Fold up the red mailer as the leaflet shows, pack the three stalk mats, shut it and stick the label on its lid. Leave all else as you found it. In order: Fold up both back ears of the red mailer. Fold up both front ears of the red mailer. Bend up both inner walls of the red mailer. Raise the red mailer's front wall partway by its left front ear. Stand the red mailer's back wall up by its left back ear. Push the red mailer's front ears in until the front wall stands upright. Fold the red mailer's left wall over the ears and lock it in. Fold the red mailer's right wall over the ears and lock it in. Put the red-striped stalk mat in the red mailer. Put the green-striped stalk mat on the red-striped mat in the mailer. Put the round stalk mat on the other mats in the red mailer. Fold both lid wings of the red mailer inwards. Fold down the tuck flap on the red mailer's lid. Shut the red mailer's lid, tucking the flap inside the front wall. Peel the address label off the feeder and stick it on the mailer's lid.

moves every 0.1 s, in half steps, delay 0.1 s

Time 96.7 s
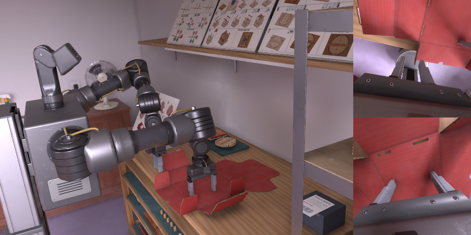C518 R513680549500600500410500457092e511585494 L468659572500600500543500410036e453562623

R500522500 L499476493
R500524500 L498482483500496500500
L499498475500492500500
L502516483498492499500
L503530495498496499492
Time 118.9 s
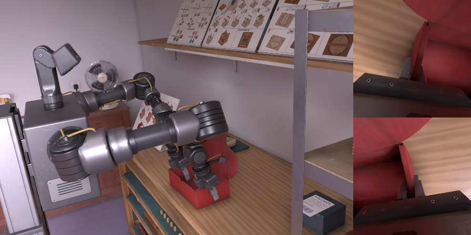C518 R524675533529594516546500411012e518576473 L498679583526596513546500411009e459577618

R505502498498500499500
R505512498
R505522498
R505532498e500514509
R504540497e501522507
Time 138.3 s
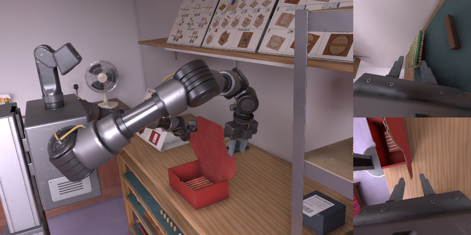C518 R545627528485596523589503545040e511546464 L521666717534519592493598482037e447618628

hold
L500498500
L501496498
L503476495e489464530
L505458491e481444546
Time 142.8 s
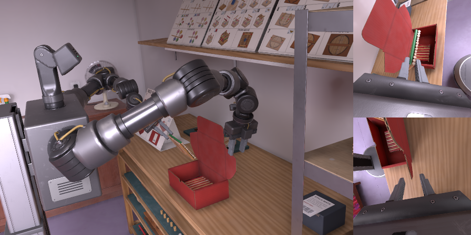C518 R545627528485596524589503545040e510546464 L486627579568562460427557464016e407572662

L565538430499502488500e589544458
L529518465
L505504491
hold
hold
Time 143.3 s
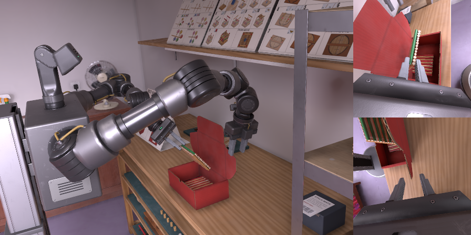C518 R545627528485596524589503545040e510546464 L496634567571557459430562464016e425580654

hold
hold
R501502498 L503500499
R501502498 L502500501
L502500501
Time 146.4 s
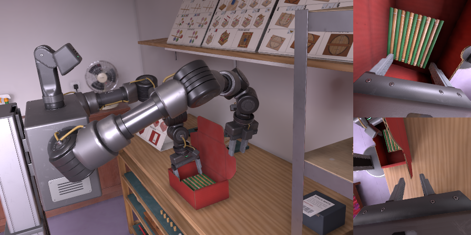C518 R545628527485596524589503545040e511546464 L501672570514599506412515455095e462579612

L501502503497500505500
L500500500
hold
hold
hold
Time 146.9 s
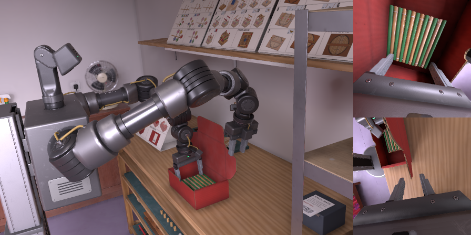C518 R545628527485596524589503545040e511546464 L502672570509599505411510455095e462579612

hold
hold
hold
R499498502 L497500501
hold
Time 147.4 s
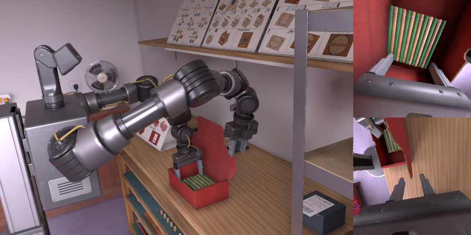C518 R545628527485596524589503545040e511546464 L502672570509599505411510455095e462579612

hold
hold
hold
L500484500
L500462500500500500485e496462498
L500422500e489422499
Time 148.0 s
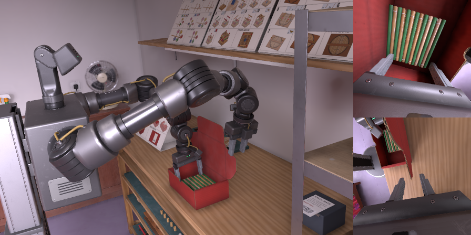C518 R545627528485596524589503545040e510546464 L502671570509599505411510455095e462579612

L493392505499500497467e478404509
L469404534497504489500e452422559
L443438567493506478500e423456611
L436464598492504471500e401482636
L448476610494504468500e389500634
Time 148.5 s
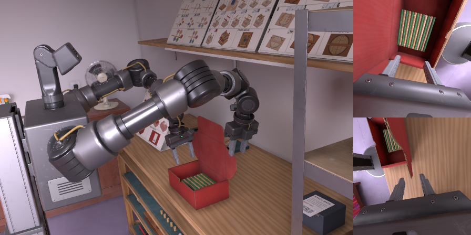C518 R545627527485596524589503545040e511546464 L496651577518598502412517457062e452561623

L474488617498502465500e388520618
R499500497 L498500618503500463500e392536602
L524510616509496464500
L543516612513494466500
L561518608516494468500
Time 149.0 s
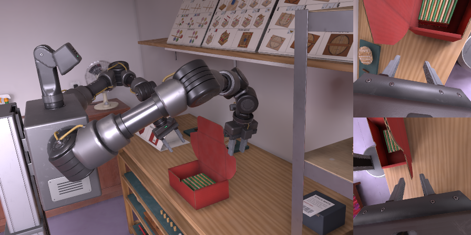C518 R545627528485596524589503545040e511546464 L491648607548588502421544458062e425566652

L572518605519494467500
L579514597523494469500e486546515
L584512595524492470500
L591508590526492471500
L592506588529492470500
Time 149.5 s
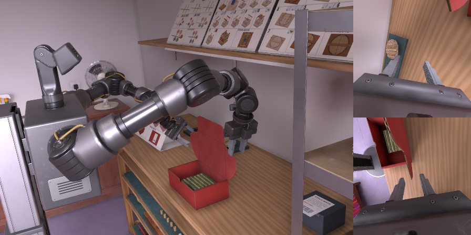C518 R545627528485596524589503545040e511546464 L510653633569570519439570464062e417579659

L594500584531494471500e530536486
L588496579532494474500
L559494548521498481500
L524496515509500491500
hold
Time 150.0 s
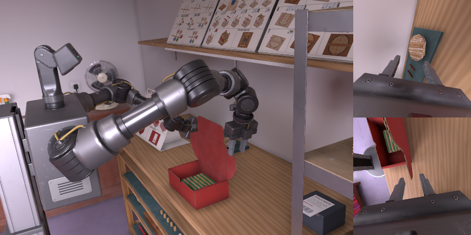C518 R545627528485596524589503545040e510546464 L530653654580547538457588480062e423588656

hold
hold
hold
hold
L503500499
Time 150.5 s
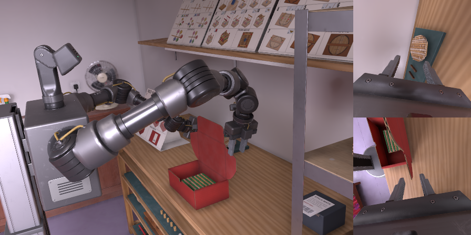C518 R545627528485596524589503545040e511546464 L531653653581545538459589481062e424589655

L504500497
hold
hold
hold
L511528505501500494500
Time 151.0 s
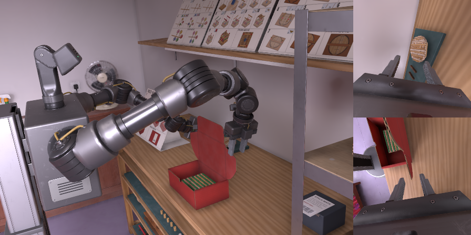C518 R545627528485596524589503545040e511546464 L532653653581545538459589481062e424589655

L522554509504498488500
L530566511506498488500
L532552512507500486500
L531536514506500485500
L531522514506500485500
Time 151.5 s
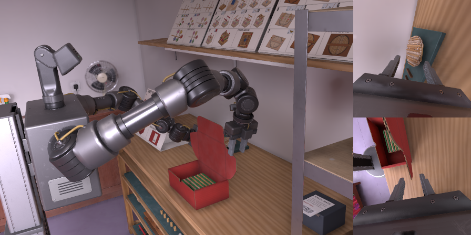C518 R545627528485596523589503545040e510546464 L537664655584537540466593484062e430599651

L533508515506500488500
L533502515506502488500
L526504511505502491460
L509504505502500496460
L502504501500500500460
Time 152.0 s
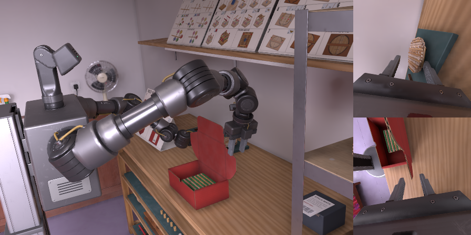C518 R545627528485596524589503545040e511546464 L545666659587526541477597489061e435606645

L500498500500500500460
L500498500500500500467
hold
hold
hold
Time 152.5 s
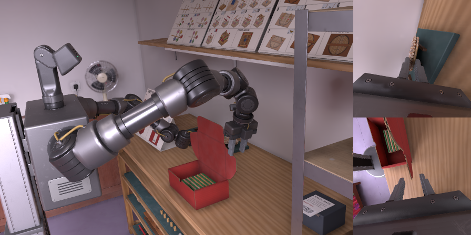C518 R545627528485596524589503545040e511546464 L545667659587526541476597489014e436607644

L496488498
L491464495
L491458495
L495474497
hold
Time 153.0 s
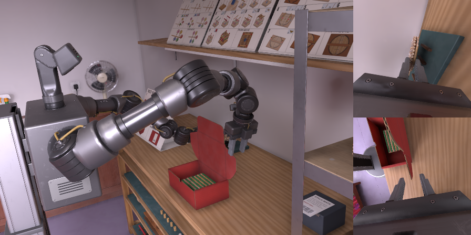C518 R545627528485596524589503545040e511546464 L544661658587526541476596489014e434602647

hold
hold
hold
hold
L497498501
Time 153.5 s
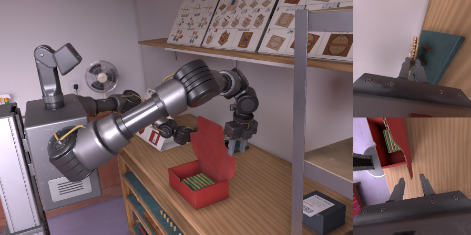C518 R545627528485596524589503545040e511546464 L544661658587526541476597489014e434602647

hold
L497498501
hold
hold
hold
L460474482491500509500
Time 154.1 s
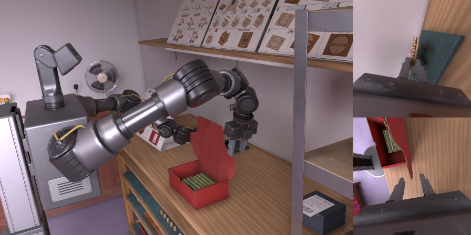C518 R545627528485596524589503545040e511546464 L543661658587526541476596489014e433602648

L419446461484502519500
L396426449479504523500
L395428446479506523500
L397430447478506525500e428424535
L399434448480504526500e443418520
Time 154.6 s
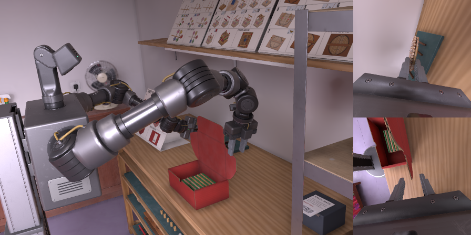C518 R544627528485596524589503545040e511546464 L525648649583543535463590477014e417587659

L397436447480504526500
L394436443482504527500
L396438440484504528500
L400442433485502528500e485412486
L410448422485502528500e504406471
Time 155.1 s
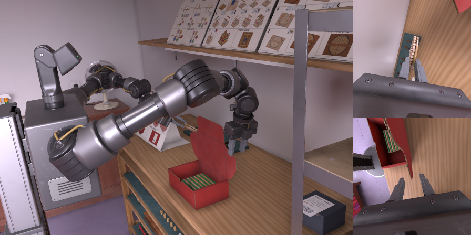C518 R545627528485596524589503545040e511546464 L498632635573565522443575466014e404568662

L419454409488502528500
R501500498 L439466392493500526500
L461480379498500521500e589394406
L492498372502498517500e616394375
L515512370505498512500e627420354
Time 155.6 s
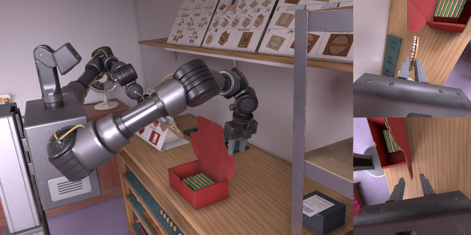C518 R544627528485596523589503545040e511546464 L480622610558580515429558461014e414544649

L534522373506498505500e629454346
L546526380508498502500e617478342
L554530386509496500500e598484332
L558534391509496496500e581500335
L565536392510498494500e570522347
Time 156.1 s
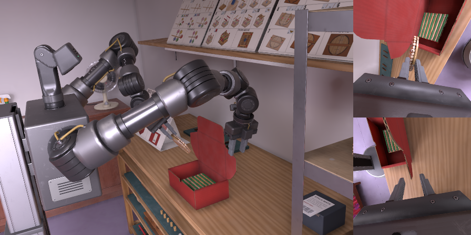C518 R545627528485596524589503545040e511546464 L487626581553582521427557462014e444531609

L565534401510498494500e559536368
L541520438
L514508478
hold
hold
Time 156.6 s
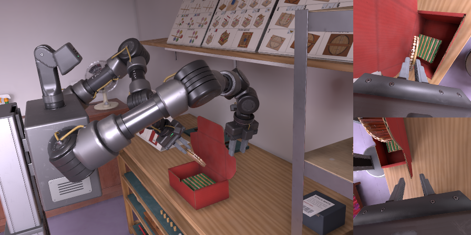C518 R545628527485596524589503545040e511546464 L501634558555579528430562465014e456537581

hold
hold
L503500499
R501500498
L502498501
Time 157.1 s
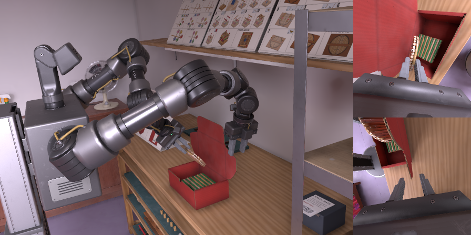C518 R545627527485596524589503545040e511546464 L501634559555579528430562465014e456537582

hold
hold
L500500500
hold
L501514503501500498500
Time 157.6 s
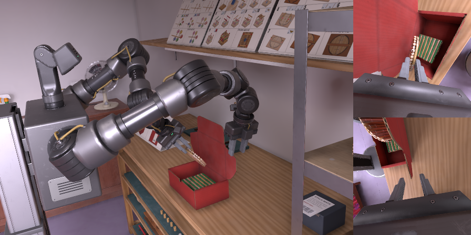C518 R545627527485596524589503545040e511546464 L501634559555579528430562465014e456537582

L503540504504500493500
L507560504506500488500
L509566505509500482500
L509560505509500482500
L509550505
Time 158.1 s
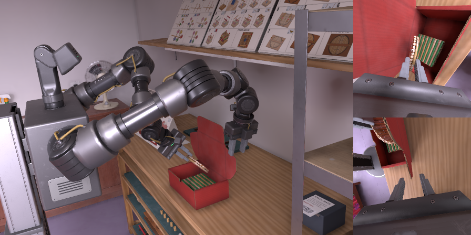C518 R545627527485596524589503545040e511546464 L502644560561573531435568467014e462546575

L509542505499500502513
L508534506492500516500
L504526505487500525521e498502564
L499522502484500532500e494498569
L495520497482500536515e493502566
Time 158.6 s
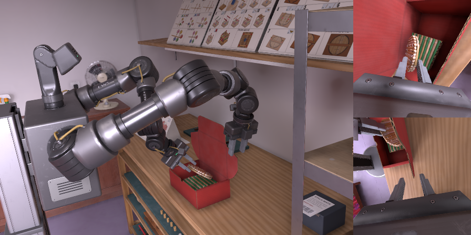C518 R545627527485596524589503545040e511546464 L504655561557577529431564466033e465554579

L492524494482502536500
L493532496481502537518
L500536500481500537500
L507538504481500533524
L511536505484500528500
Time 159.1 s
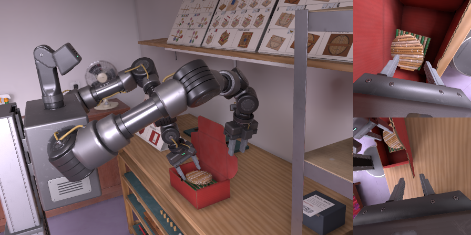C518 R545627527485596524589503545040e511546464 L503662560529595515415533458066e464559593

L511526505489500521516
L509514505492500516500
L505506503495500511500
L504502502496500507500
hold
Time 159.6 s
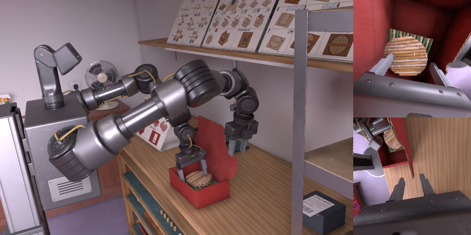C518 R545627527485596524589503545040e511546464 L506668562511599505411512456096e465565597

hold
L498500499
hold
hold
hold
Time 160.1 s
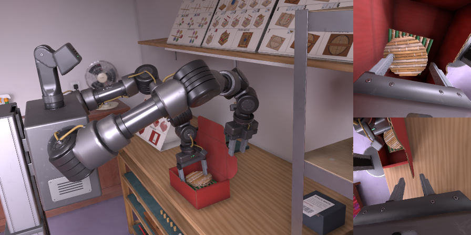C518 R545627527485596524589503545040e511546464 L506668562509599505411510456096e465566597

hold
L499500502
R499498502
hold
R499500502
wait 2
L499484502
L499464502500500500484
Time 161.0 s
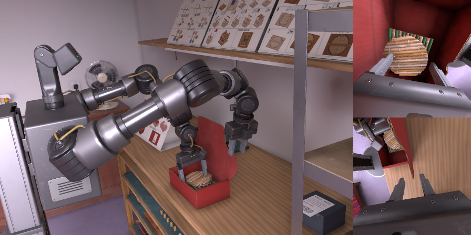C518 R545627528485596524589503545040e511546464 L506669562509599505411511456096e465566597

L500434500
L496414503500500500460
R498498499 L484404523498500499460
L469404547495502497461e447422560
L465404563495502497500e436424573
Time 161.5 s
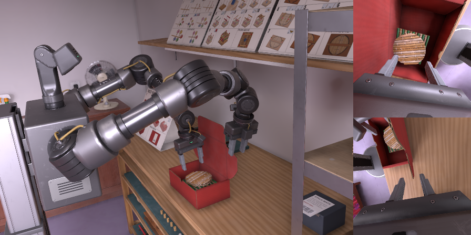C518 R545627527485596524589503545040e511546464 L505651564510599505411511456065e460553601

L468404571495502497500
L475410575494500499500
L486418580488500501500
L503440591481498502500
L519464598476498503500
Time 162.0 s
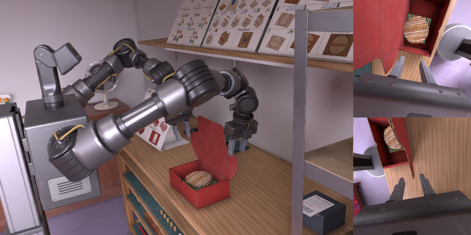C518 R545627528485596524589503545040e511546464 L498627582513599498411510456040e443538620

L541500595471500503500
L552528583470500502500
L537526550479500501500
L515510519
hold
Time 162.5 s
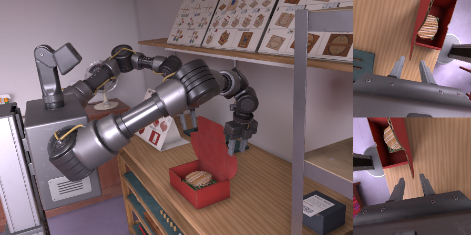C518 R545627528485596523589503545040e511546464 L507627603510596475411498455040e437546633

hold
hold
R498530508501500498494 L505532491500498500494
R494556512501500498484 L509558482501498498484
R494556512 L507558481
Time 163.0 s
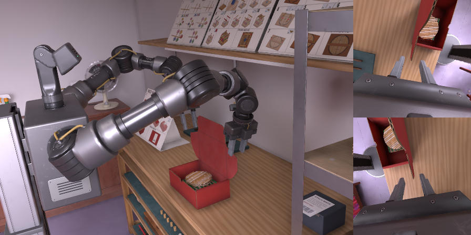C518 R544629528486596524589502545038e511547464 L507629603511596475411498454040e438548634

R495538509501500498476 L506538488500500500474
R495518504 L501518494
hold
hold
R500500500500504500500 L499500497498496499500
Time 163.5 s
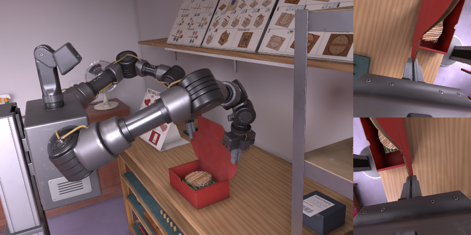C518 R543638530487596524589501545003e513552464 L508638600511596475411498454003e441553634

R493500496500520500500 L494500495498480499500
R483500494500538500500 L485500490501462498500e482498518
R477500493501548498500 L480500485501452498500
R476500494501550498500 L481500484501450498500
R475500496501552498500 L484500483499450497500
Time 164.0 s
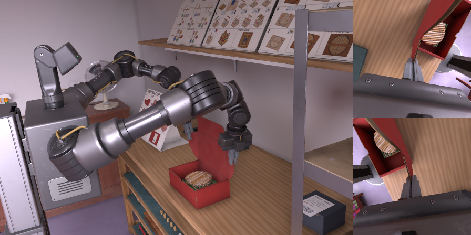C518 R540638529493596526597500524003e514553458 L505638598517596479424500435002e438553637

R476500499503552499500 L485500481499448497500
R475500501503550499500 L486500479499450497500
R474502502504550497500 L487500477501450498500
R474502502504550497500 L488502476500450496500
R473502504504550497500 L488502476501450494500e516488477
